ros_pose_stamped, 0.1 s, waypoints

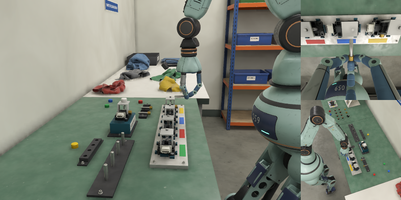R 288 -144 111, -2 0 -100, -72 -70 1, 6, tips 0 -14 147, 12 8 147, -4 2 141. Base. Camera 576 793 364, -14 -95 -27, -99 15 -2
pose: {position: {x: 0.2884, y: -0.1441, z: 0.1105}, orientation: {x: 0.922, y: -0.388, z: -0.009, w: 0.002}}
gripper: {position: 0.0059}
thumb: {thumb_x: 0.0000, thumb_y: -0.0137, thumb_z: 0.1467}
index: {index_x: 0.0123, index_y: 0.0083, index_z: 0.1466}
middle: {middle_x: -0.0037, middle_y: 0.0023, middle_z: 0.1413}
base: {forward: 0.0000, left: 0.0000, turn_left: 0.000}

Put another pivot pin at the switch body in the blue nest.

pose: {position: {x: 0.2798, y: -0.1275, z: 0.0466}, orientation: {x: 0.920, y: -0.392, z: -0.003, w: -0.001}}
gripper: {position: 0.0000}
thumb: {thumb_x: 0.0000, thumb_y: -0.0027, thumb_z: 0.1416}
index: {index_x: 0.0014, index_y: -0.0047, index_z: 0.1389}
middle: {middle_x: -0.0009, middle_y: 0.0011, middle_z: 0.1396}
base: {forward: 0.0001, left: 0.0000, turn_left: 0.000}
